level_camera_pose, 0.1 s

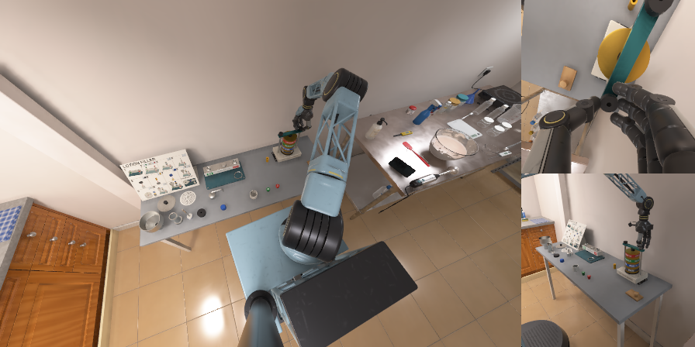R 301 915 965, 0 100 1, -63 -1 78, 26, tips 0 -24 176, 30 16 177, 0 25 178, -30 16 177. Camera 1202, 0 85 52, 100 0 0
R575729491500600501437499578026t500500500i500500500m500500500r500500500

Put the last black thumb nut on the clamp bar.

R575729491500600501474499597011t500507498m500490497
